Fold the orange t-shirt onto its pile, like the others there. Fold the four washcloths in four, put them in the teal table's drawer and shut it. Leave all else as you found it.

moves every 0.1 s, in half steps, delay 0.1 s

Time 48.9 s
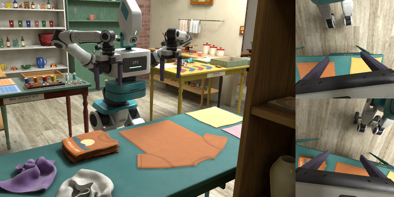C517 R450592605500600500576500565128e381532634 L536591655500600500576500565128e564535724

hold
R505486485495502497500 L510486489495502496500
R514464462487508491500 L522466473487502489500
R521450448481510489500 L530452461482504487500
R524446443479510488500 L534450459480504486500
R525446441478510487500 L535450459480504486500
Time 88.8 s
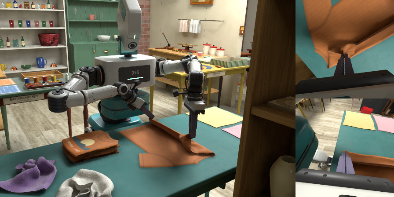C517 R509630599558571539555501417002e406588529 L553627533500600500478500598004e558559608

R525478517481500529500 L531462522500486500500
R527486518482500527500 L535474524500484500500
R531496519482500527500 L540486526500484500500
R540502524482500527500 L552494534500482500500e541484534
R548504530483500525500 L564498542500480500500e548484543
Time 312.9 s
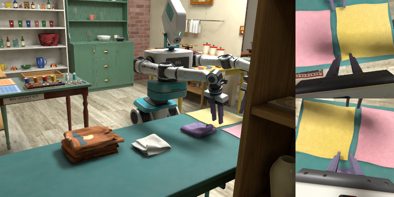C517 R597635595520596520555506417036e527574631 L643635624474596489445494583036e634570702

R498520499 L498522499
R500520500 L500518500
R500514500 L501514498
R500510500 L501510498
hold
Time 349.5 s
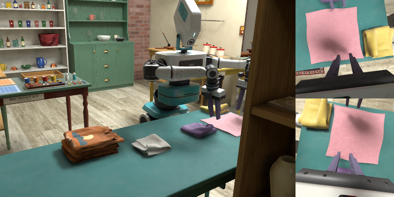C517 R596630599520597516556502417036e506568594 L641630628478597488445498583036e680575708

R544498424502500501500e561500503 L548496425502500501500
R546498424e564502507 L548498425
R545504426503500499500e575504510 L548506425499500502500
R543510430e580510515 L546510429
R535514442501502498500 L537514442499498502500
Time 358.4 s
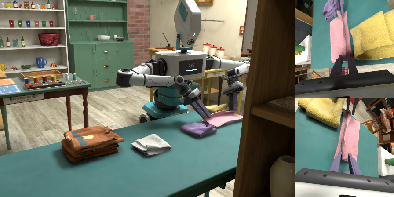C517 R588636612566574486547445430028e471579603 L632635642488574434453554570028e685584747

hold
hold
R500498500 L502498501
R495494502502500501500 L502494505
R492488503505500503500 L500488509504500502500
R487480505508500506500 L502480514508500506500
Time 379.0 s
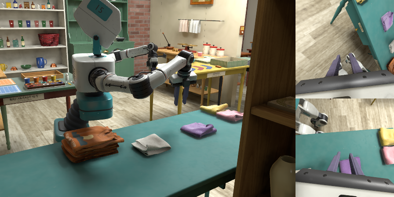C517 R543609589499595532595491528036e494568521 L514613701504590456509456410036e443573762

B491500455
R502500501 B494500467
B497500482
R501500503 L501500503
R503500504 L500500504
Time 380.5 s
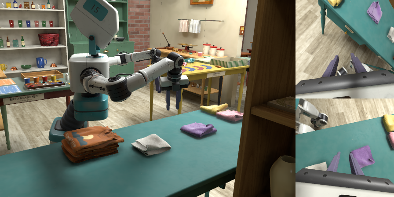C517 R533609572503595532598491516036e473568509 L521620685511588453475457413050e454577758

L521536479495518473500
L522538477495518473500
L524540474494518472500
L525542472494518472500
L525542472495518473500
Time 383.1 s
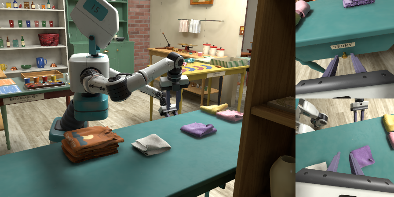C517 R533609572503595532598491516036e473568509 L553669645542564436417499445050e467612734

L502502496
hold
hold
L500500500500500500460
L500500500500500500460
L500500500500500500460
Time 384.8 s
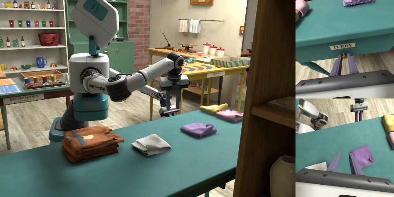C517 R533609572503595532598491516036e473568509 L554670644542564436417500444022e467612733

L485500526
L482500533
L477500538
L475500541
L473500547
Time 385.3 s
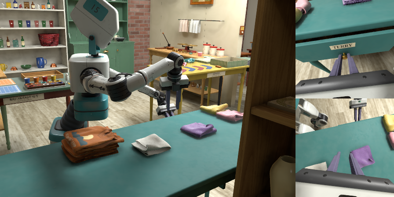C517 R533609572503595532598491516036e473568509 L549670651542564436417500445022e462612740

L470500552
L469500554
L466500555
L466500557
L466500557
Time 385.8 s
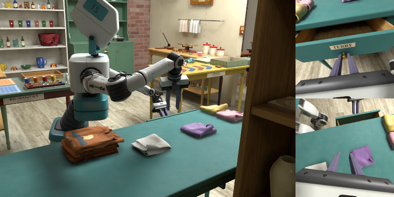C517 R533609572503595532598491516036e473568509 L540670665542564436417500445022e452611751

L469500554
L470500552
L472500549
L474500545
L478500540
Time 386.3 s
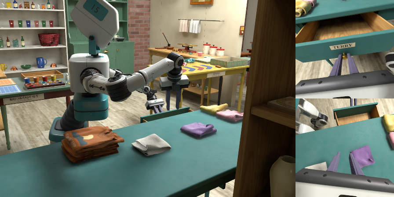C517 R533609572503595532598491516036e473568509 L531670678542564436417500445022e440608759

L481500535
L487500527
L490500520
hold
L500500504
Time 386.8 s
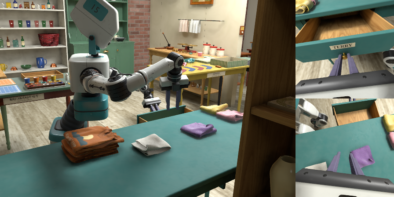C517 R533609572503595532598491516036e473568509 L526670686542564436417500445022e433606762

hold
hold
L497500510
L492500516
L488500525
L483500530
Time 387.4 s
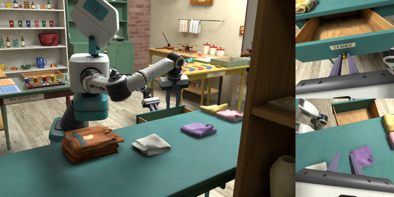C517 R533609572503595532598491516036e473568509 L524670688542564436417500445022e431605763

L480500537
L478500540
L477500542
L477500542
L479500539
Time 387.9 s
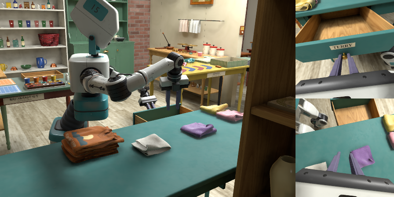C517 R533609572503595532598491516036e473568509 L518670697542564436417500445022e424602766

L482500533
L485500531
L487500527
L488500525
L489500523
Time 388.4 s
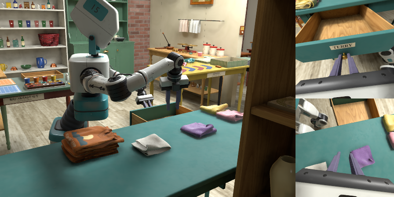C517 R533609572503595532598491516036e473568509 L513670705542564436417500445022e418599768

L490500520
L492500516
L495500515
L496500513
L497500510
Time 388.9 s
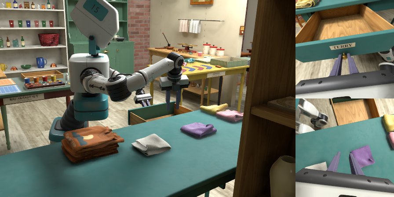C517 R533609572503595532598491516036e473568509 L510670709542564436417500445022e415597769

hold
hold
hold
R507508495500498487510
R514516489500494473500
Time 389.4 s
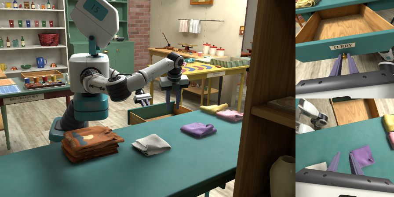C517 R533609572504595532598490516036e473568509 L509670710542564436417500445022e414597769

R516522486500494469500
R518524486500494469500
R518526486500494469500
R518526486500492469500
R518528486500492469500
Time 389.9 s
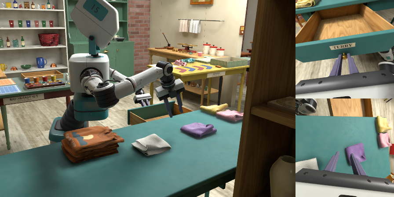C517 R538616569529590533590462522046e461573503 L509670710542564436417500445022e414596769

R520530487500494469500
R521530488500494469500
R522530491500494469500
R529534496498494468500
R535536501497494470500
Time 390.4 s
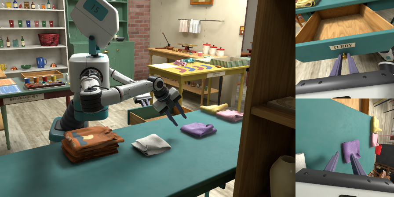C517 R544624566552577536573438527046e448577499 L509670710542564436417500445022e414596769

R542538505497496470500
R543538508499496470500
R527524509498496481500
hold
R502500501
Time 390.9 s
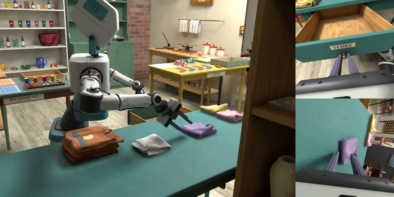C517 R553632568567564537556423531046e447578499 L509670710542564436417500445022e414596769

hold
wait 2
R507508504
R514516507
R516514508
R518506509
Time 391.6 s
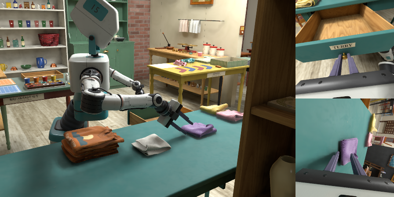C517 R554634568567565537556424531046e450578499 L509670710542564436417500445022e414596769

R515502510
R513500506
R507500504
hold
hold
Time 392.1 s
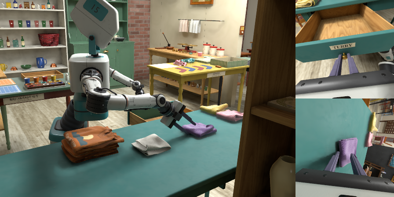C517 R558635570567565537556424531046e454578500 L509670710542564436417500445022e414596769

hold
R502504501500500500489
R502506501
R502506501
hold
hold
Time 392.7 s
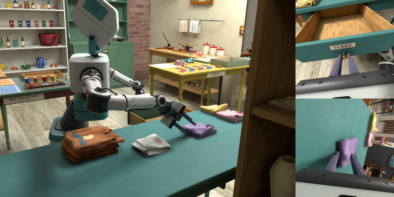C517 R558635571567564537556424531046e454578500 L509670710542564436417500445022e414596769

hold
hold
hold
R502504501500500500489
R502508501
hold
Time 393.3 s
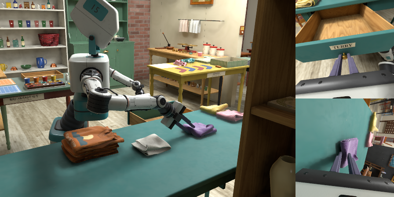C517 R558637571567565537556424531024e455578501 L509670710542564436417500445022e414596769

hold
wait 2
R502504501500500500493
R502508501
R502506501500500500493
R503504499500500500493
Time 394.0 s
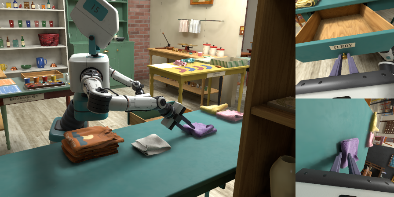C517 R558638571567565537556424531017e455579501 L509670710542564436417500445022e414596769

hold
R500502500500500500496
R500502500
R500504500500500500497
hold
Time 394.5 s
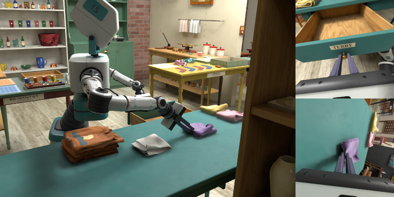C517 R558638571567564537556423531008e455579501 L509670710542564436417500445022e414596769

hold
hold
R508476502502500505497
R517446506505498509500
R520432514505496509500
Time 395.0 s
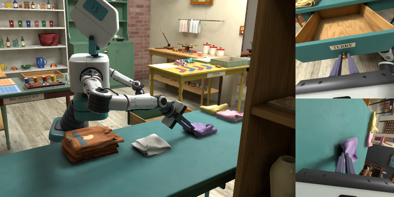C517 R559634571566565538557424530006e455578501 L509670710542564436417500445022e414596769

R520434519505496509500
R521434521501496507500
R524434523496498507500e540480518
R527438527495500506500e548474521
R528444529496500505500
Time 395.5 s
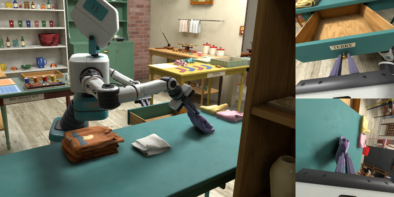C517 R565616577560570540562428532006e464575504 L509670710542564436417500445022e414596769

R526454533494498504500
R523462540494498504500
R515466552494498504500
R508470562496498505500
R503476571496498505500
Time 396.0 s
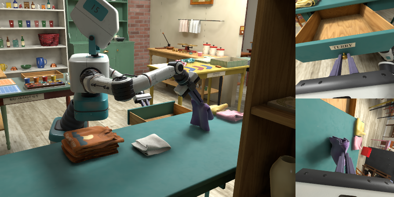C517 R570605588556574537564433537005e477569512 L509670710542564436417500445022e414596769

R500484573494498504500
R498492572e540472542
R499496571497498501500
R498498568
R497500570499498502500
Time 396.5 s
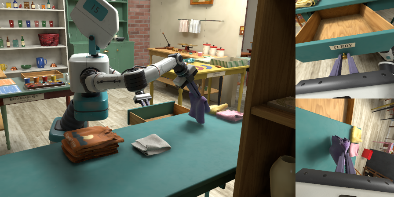C517 R570602608553577535565436540005e489562523 L509670710542564436417500445022e414596769

R494500571
R492500572499498502500
R492500572497498501500
R494500571
R494500571
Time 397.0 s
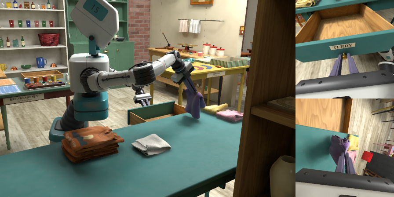C517 R568602627552578535566438542005e497559536 L509670710542564436417500445022e414596769

R493502570500498500500e523484553
R493502570497498501500
R494500571
R496500572
R497506574499498502500
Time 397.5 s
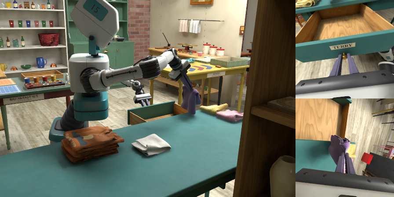C517 R566602646551579534566439543005e504555552 L509670710542564436417500445022e414596769

R497512579
R496516581
R498522577499500502500
R499526571
R501530561
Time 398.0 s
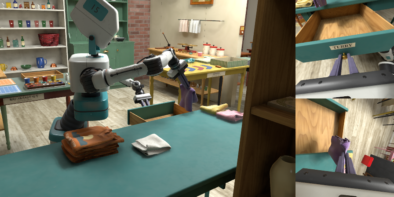C517 R565606667549580533567441545005e507556572 L509670710542564436417500445022e414596769

R507532550500500500500
R509538536499500502500
R510546525498498504500
R514556518
R513566515499500502500
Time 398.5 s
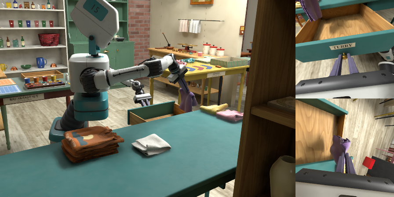C517 R567617678548582533568442545005e508561585 L509670710542564436417500445022e414596769

R510574512497500501500
R506576510496500503500
R505548504499500502500
R500516500
R498500499
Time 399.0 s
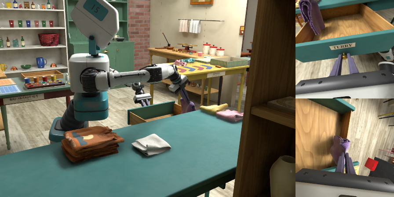C517 R569633680547583531569444546005e509570590 L509670710542564436417500445022e414596769

hold
hold
R500500500
hold
hold
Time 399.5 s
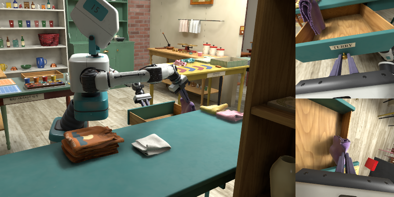C517 R568633680547583531569444546005e509570590 L509670710542564436417500445022e414596769

hold
hold
hold
hold
hold
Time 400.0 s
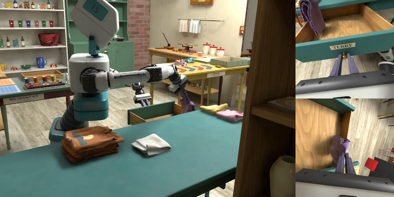C517 R568633680547583531569444546005e509570590 L509670710542564436417500445022e414596769

R504516500
R506532501
R503538499
R498534495
R490532488
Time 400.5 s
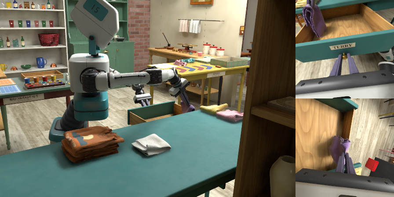C517 R569639680547583531569444546005e509573591 L509670710542564436417500445022e414596769

R484532483
R480528481e503500479
R480526481499500502500
R480526481
R481526480
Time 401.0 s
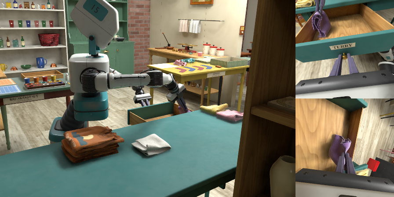C517 R565647676547583531569444546005e510575586 L509670710542564436417500445022e414597769

R479524479
R478524481
R478526481
R481526480
R481526480
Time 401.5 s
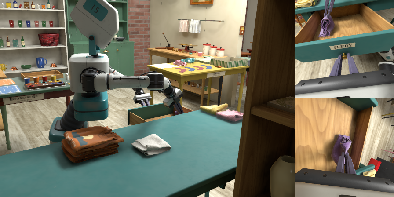C517 R559654670546583531569444546005e510577579 L509670710542564436417500445022e414596769

R480524481
R480524481
R480524481
R488516488
hold
